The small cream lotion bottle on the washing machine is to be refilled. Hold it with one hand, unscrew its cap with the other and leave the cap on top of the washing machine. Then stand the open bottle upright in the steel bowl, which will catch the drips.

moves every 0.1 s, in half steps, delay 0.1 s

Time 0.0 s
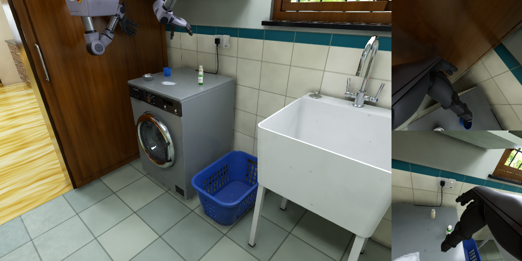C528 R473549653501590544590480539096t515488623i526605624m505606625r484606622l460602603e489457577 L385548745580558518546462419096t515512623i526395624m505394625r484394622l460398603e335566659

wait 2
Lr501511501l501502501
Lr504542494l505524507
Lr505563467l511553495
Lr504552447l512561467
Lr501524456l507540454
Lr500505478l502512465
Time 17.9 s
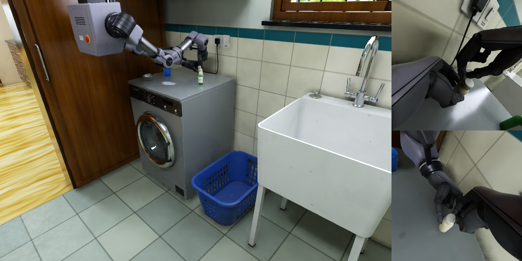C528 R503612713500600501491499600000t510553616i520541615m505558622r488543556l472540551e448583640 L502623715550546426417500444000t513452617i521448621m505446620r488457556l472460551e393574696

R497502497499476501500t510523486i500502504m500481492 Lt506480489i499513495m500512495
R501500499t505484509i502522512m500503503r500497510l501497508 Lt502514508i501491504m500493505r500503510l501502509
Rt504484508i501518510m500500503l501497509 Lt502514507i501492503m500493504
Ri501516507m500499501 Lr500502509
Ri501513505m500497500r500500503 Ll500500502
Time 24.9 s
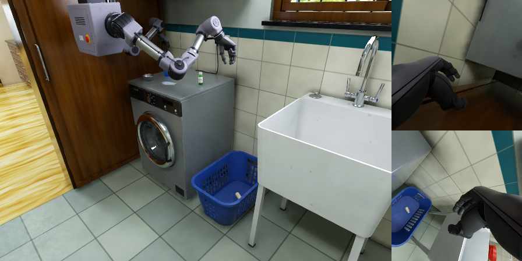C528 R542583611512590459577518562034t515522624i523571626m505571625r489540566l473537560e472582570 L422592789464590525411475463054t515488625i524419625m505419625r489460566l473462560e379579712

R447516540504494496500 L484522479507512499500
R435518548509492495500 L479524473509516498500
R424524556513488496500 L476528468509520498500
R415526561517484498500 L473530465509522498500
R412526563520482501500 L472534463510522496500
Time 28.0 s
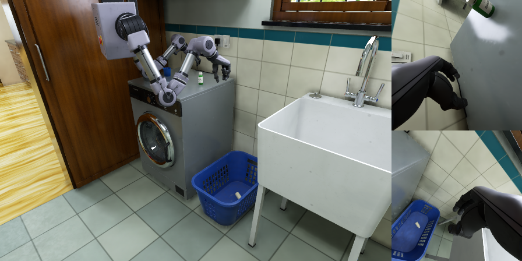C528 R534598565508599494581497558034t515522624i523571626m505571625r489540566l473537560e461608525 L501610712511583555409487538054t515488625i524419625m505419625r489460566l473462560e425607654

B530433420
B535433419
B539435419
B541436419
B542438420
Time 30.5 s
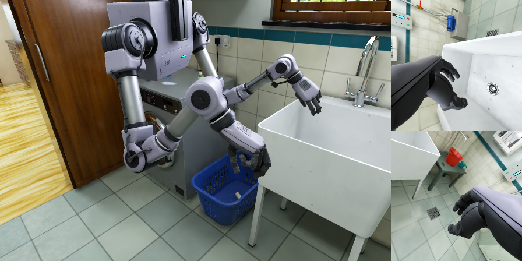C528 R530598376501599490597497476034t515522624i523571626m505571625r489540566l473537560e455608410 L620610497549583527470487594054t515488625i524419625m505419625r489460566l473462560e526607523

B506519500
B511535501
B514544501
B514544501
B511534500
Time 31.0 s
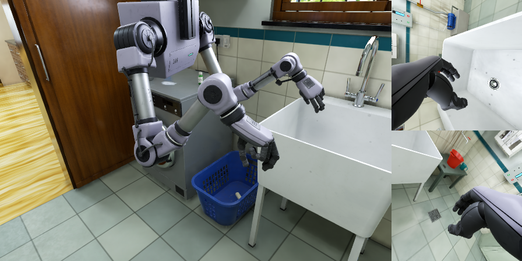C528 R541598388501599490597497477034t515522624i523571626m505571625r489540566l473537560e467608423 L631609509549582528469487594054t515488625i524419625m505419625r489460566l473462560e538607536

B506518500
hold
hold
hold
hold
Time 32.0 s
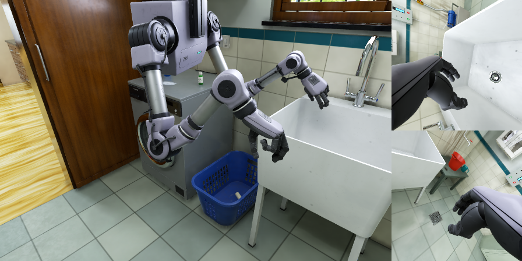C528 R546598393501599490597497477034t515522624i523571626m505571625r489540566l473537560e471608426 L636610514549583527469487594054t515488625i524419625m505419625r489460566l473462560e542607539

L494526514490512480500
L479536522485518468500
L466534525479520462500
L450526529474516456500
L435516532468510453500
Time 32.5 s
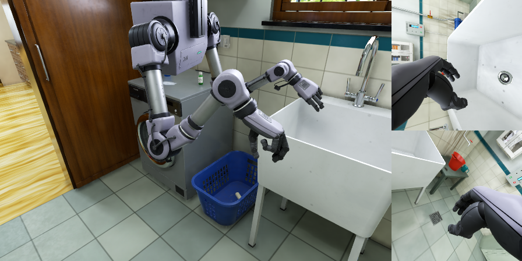C528 R546598393501599490597497477034t515522624i523571626m505571625r489540566l473537560e471608426 L632616518570571510481505598054t515488625i524419625m505419625r489460566l473462560e522614561

L423506537465502456500
L420496543464494460500
L421490550465488464500
L418492558465482464500
L411502572463474468500
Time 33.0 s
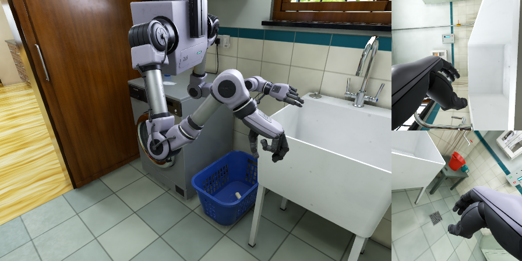C528 R546598393501599490597497477034t515522624i523571626m505571625r489540566l473537560e471608426 L613614528591542496486541590054t515488625i524419625m505419625r489460566l473462560e488609583

L406516584462470473500
L415536585464468481500
L429556583468466488500
L444578575472466499500
L454592568476468506500
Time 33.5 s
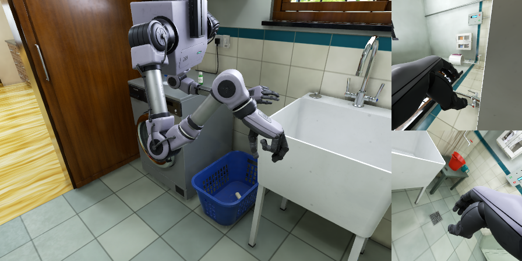C528 R546598393501599490597497477034t515522624i523571626m505571625r489540566l473537560e471608426 L592622550596526511473569567054t515488625i524419625m505419625r489460566l473462560e466598586

L464598562480470513500
L471606561481470517500
L476608557483472520500
L479608554485472525500
L482610554486472526500
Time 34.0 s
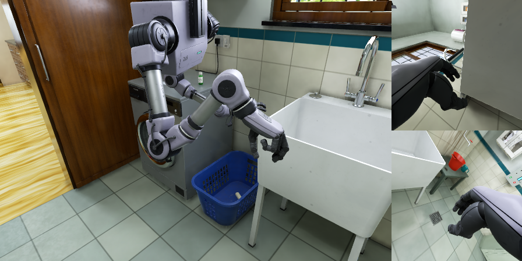C528 R546598393501599490597497477034t515522624i523571626m505571625r489540566l473537560e471608426 L583649567586542529449574544054t515488625i524419625m505419625r489460566l473462560e467598587

L482606551487472528500
L480608553487474530500
L479606551487474530500
L479604551487474533500
L480600550488474535500
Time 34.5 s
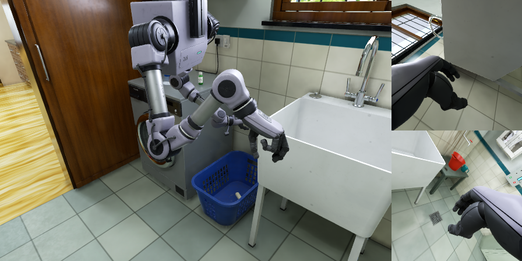C528 R546598393501599490597497477034t515522624i523571626m505571625r489540566l473537560e471608426 L577678582564565540424562521054t515488625i524419625m505419625r489460566l473462560e475602589

L482598549487472536500
L482598549484472539500
L485590546480470540500
L489582545478470539500
L498568537477472537500
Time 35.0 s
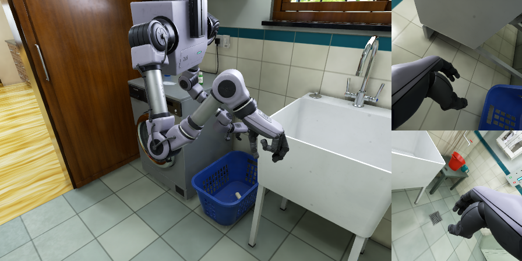C528 R546598393501599490597497477034t515522624i523571626m505571625r489540566l473537560e471608426 L571704595528586542406534493054t515488625i524419625m505419625r489460566l473462560e490605595

L506552530477474531500
L509530519482480522500
L508516512486486515500
L504508504491492508500
hold
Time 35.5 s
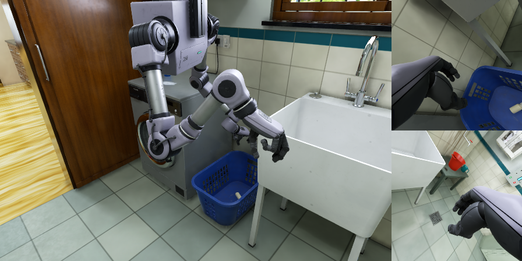C528 R546598393501599490597497477034t515522624i523571626m505571625r489540566l473537560e471608426 L572714600502595530405511472054t515488625i524419625m505419625r489460566l473462560e502605599

hold
hold
hold
hold
R500504500 L500504500
R500512500e500512500 L500512500e500512500
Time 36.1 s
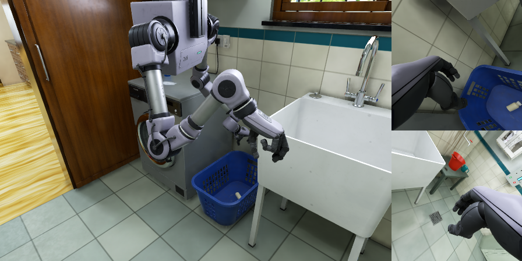C528 R546598393501599490597497477034t515522624i523571626m505571625r489540566l473537560e471608426 L572715600502596529405511471054t515488625i524419625m505419625r489460566l473462560e502605599

R500520500e501522499 L500520500e500522503
R500530500e501532499 L500528500e498530504
R500534500e501536499 L500534500e499536501
R500544500e499544501 L500546500e501544499
R500550500e497546503 L500550500e503546494
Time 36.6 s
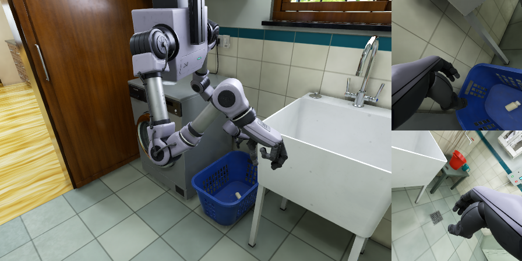C528 R546606393501599490597497477034t515522624i523571626m505571625r489540566l473537560e471616426 L572723600502596529405511471054t515488625i524419625m505419625r489460566l473462560e502613599

R500556500e494548505 L500556500e506550492
R500550500e496546504 L499550499e503546494
R500546500e499544501 L499546499e501544499
R500542500e500542500 L500542500e500542500
R500538500e501540499 L501538501e500540503
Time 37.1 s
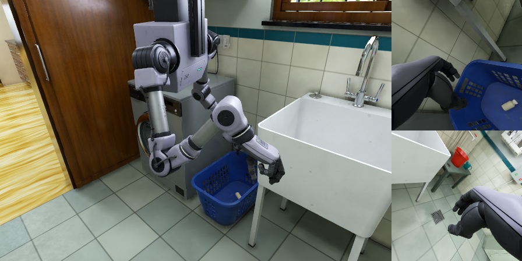C528 R546619393501599490597497477034t515522624i523571626m505571625r489540566l473537560e470628427 L572736600502596529405511471054t515488625i524419625m505419625r489460566l473462560e503625598

R500542500e500542500 L500542500e500542503
R500540500e501542499 L500540500e498542504
R500542500e500544500 L499542499e500542500
R500540500e500542500 L500542500e500542500
R500546500e499544501 L500546500e501544499
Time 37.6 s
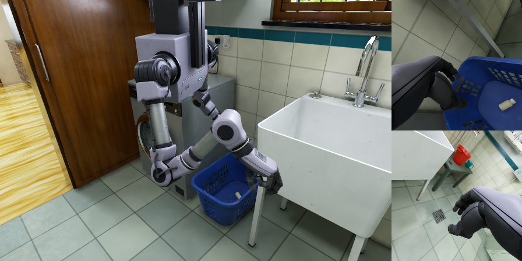C528 R546630393501599490597497477034t515522624i523571626m505571625r489540566l473537560e470639427 L572747600502596529405511471054t515488625i524419625m505419625r489460566l473462560e503636598

R500544500e500544500 L500544500e501544501
R500540500e501542499 L500540500e498540504
R500542500e500542500 L500542500e500542503
R500542500e500542500 L500542500e500542503
R500544500e500542500 L500544500e500542500
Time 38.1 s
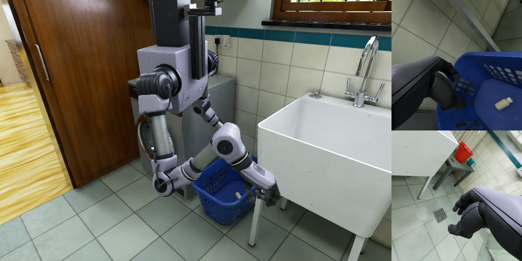C528 R546642393501599490597497477034t515522624i523571626m505571625r489540566l473537560e470650427 L572758600502596529405511471054t515488625i524419625m505419625r489460566l473462560e503647598

R500544500e500544500 L500546500e500544500
R500544500e500544500 L500544500e500544500
R500544500e500544500 L500544500e500544500
R500542500e500542500 L500542500e499542501
R500542500e500542500 L500542500e500542503
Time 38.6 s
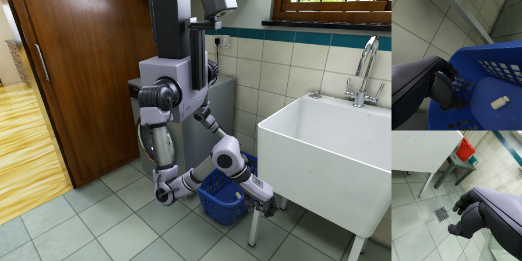C528 R546653393501599490597497477034t515522624i523571626m505571625r489540566l473537560e470662427 L572770600502596529405511471054t515488625i524419625m505419625r489460566l473462560e503659598

R500542500e500542500 L500542500e499542501
R500542500e500542500 L500542500e500542500
R500542500e500542500 L500542500e499542501
R500542500e500542500 L500542500e500542500
R500542500e500542500 L500542500e500542503
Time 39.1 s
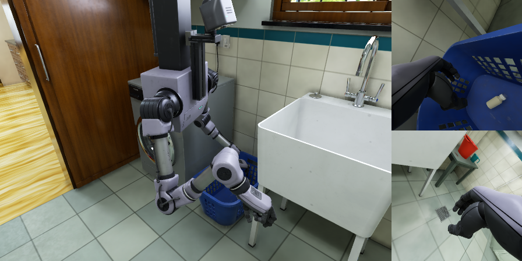C528 R546665393501599490597497477034t515522624i523571626m505571625r489540566l473537560e470673427 L572781600502596529405511471054t515488625i524419625m505419625r489460566l473462560e503670598

R500540500e501542499 L500538500e498540504
R500534500e506540495 L500534500e495538510
R500526500e507534493 L500528500e495532510
R500516500e504522496 L500516500e497520506
L500508500
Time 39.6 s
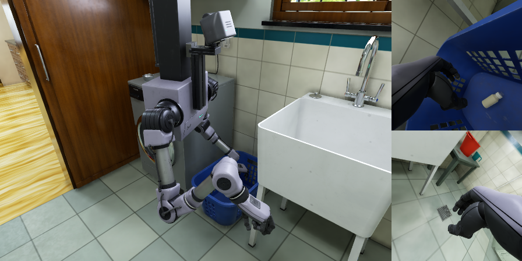C528 R546673393501599490597497477034t515522624i523571626m505571625r489540566l473537560e471683426 L572789600502596529405511471054t515488625i524419625m505419625r489460566l473462560e502679600

hold
R500502500
hold
hold
hold
R500506500 L500506500
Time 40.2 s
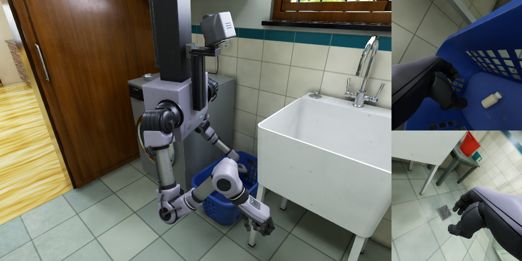C528 R546673393501599490597497477034t515522624i523571626m505571625r489540566l473537560e471683426 L572789600502596529405511471054t515488625i524419625m505419625r489460566l473462560e502679599

R500516500e500516500 L500518500e501516501
R500532500e501534499 L501532499e500532503
R500544500e500546500 L500544500e500544503
R500552500e496546504 L500552500e503548494
R500554500e494546505 L500554500e505548493
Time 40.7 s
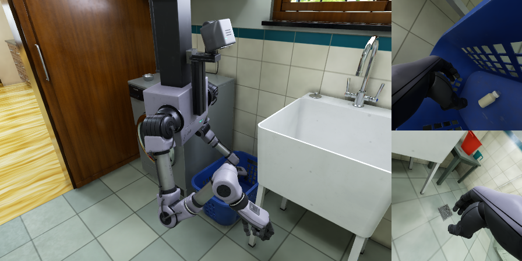C528 R546680393501599490597497477034t515522624i523571626m505571625r489540566l473537560e471688426 L572797600502596529405511471054t515488625i524419625m505419625r489460566l473462560e502685599

R500548500e497544503 L500546500e503544497
R500542500e500542500 L500542500e500542500
R500544500e500544500 L500544500e500544500
R500542500e500544500 L500544500e500544500
R500542500e500542500 L500544500e500542500
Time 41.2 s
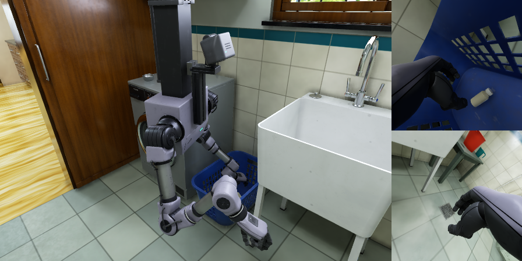C528 R546694393501599490597497477034t515522624i523571626m505571625r489540566l473537560e470702427 L572810600502596529405511471054t515488625i524419625m505419625r489460566l473462560e503700598

R500542500e500542500 L500542500e500542500
R500542500e500542500 L500540500e499542501
R500542500e501542499 L500540500e498542504
R500534500e506542495 L499534501e495540507
R500522500e507532493 L499524501e494528511
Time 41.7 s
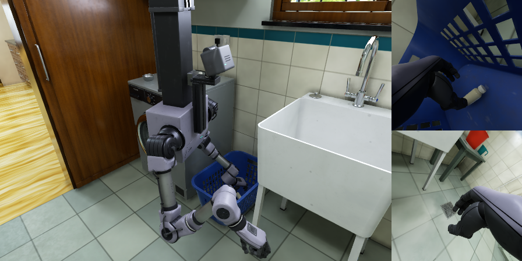C528 R546705393501599490597497477034t515522624i523571626m505571625r489540566l473537560e470714426 L572821600502596529405511471054t515488625i524419625m505419625r489460566l473462560e502710599

hold
hold
L501500499
hold
hold
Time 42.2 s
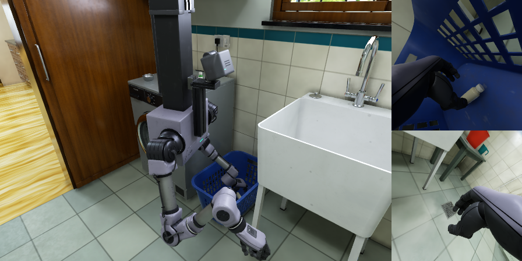C528 R546705393501599490597497477034t515522624i523571626m505571625r489540566l473537560e471715426 L572822600502596529405511471054t515488625i524419625m505419625r489460566l473462560e502712599

L501514501501500501500t500498500i500502500m500502500
L503528503504500504500t500494499
L506538503505500506500t500498500i500501500m500501500
L505544506507500507500m500501500
L505550509507500507500
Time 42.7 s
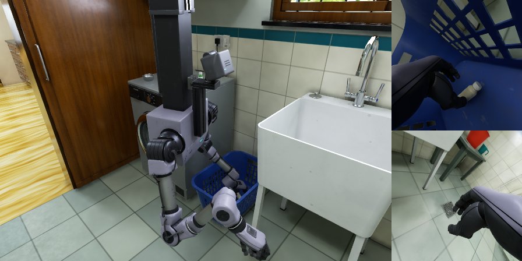C528 R546705393501599490597497477034t515522624i523571626m505571625r489540566l473537560e471715426 L573828601499595532405509471049t515484624i523421625m505420625r489460566l473462560e505714595

L502552509508498509500
L501544507
L501538507t500498500i500502500m500501500
L500528506t500496500m500502500
L498518504t501487498i500506499m500506499r500499498l500500498
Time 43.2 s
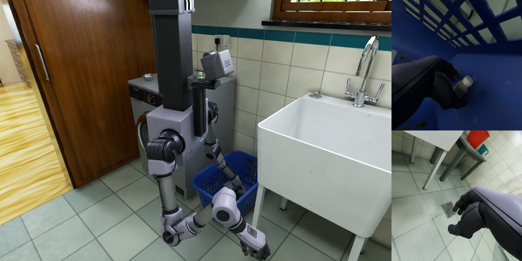C528 R546705393501599490597497477034t515522624i523571626m505571625r489540566l473537560e471715426 L573840603494593536404505471047t515484625i523422625m505422625r489460566l473462560e522719580

L499510501t500498500i500501500m500501500r500499500l500501500
L499504501t500503500l500500501
Lr500500501l500500501
Lt500499500i500501500m500501500
Lt500493500i499505500m500506500
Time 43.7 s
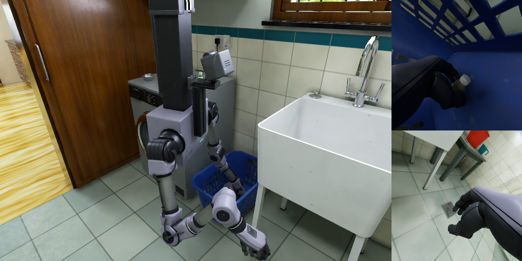C528 R546705393501599490597497477034t515522624i523571626m505571625r489540566l473537560e471715426 L573841604494593536404505471045t515483624i523423625m505423625r489459566l473462560e525719578

Lt500489500i499509500m500509500
Lt500489500i499511500m500511500
Lt500499500i500502500m500502500
Lt501492498i500502499m500503499r500500499l500500499
Lt502480493i500507497m500508496r500500497l500500497
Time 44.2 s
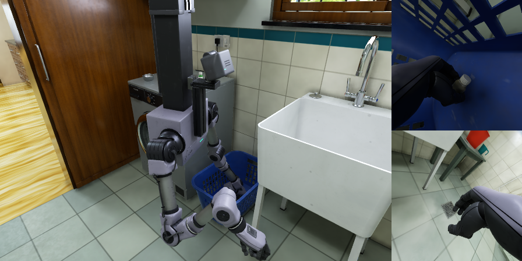C528 R546705393501599490597497477034t515522624i523571626m505571625r489540566l473537560e471715426 L573841604494593536404505471029t515474624i522431625m505431625r489459566l473462559e525719578

Lt503470489i499514496m500513495
Lt502473490m500514495r500500497
Lt502474490i499515496m500515494r500500497l500500498
Ll500500498
L500494500t503474490r500500497l500500498
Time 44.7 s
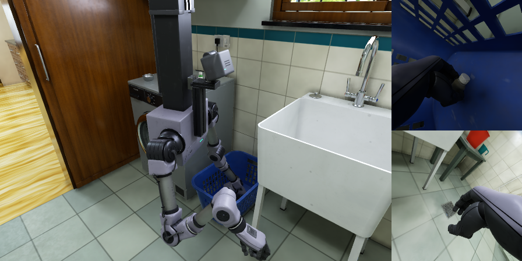C528 R546705393501599490597497477034t515522624i523571626m505571625r489540566l473537560e471715426 L573841604494593536404505471024t515471623i522432625m505431625r489459561l473462556e525719578

L499488499l500500498
L497476500r500499497l500499498
L496466498
L494452497
L493444495t504474490r500499498l500499498
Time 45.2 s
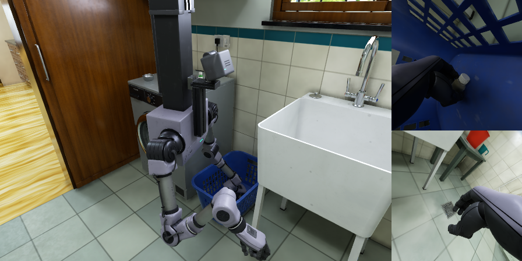C528 R546705393501599490597497477034t515522624i523571626m505571625r489540566l473537560e471715426 L572834603494593536405505471024t515471623i522432625m505431625r488458558l473462553e513717589

L495446494
L497454494
L499474496
hold
hold
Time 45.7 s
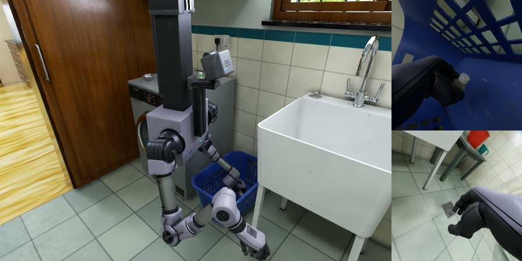C528 R546705393501599490597497477034t515522624i523571626m505571625r489540566l473537560e471715426 L571824602494593536404505471024t515471623i522432625m505431625r488458556l472461551e505714597

hold
hold
R500498500 L500496500
R500492500e500490500 L500490500e500490500
R500482500e499482501 L500484500e501482499
R500476500e499474501 L500478500e501474499
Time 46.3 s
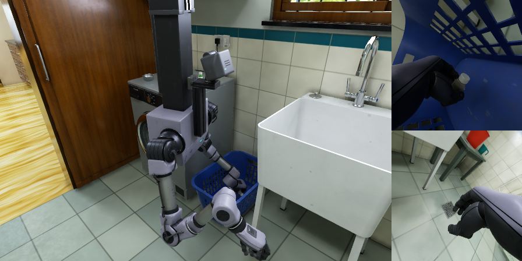C528 R546704393501599490597497477034t515522624i523571626m505571625r489540566l473537560e471713426 L571823602494593536404505471024t515471623i522432625m505431625r488458556l472461551e505712597

R500472500e499470501 L501472499e501470499
R500466500e499464501 L500464500e501464501
R500458500e500458500 L500458500e500458503
R500452500e503456497 L500452500e497456506
R500446500e506454495 L500446500e495452510
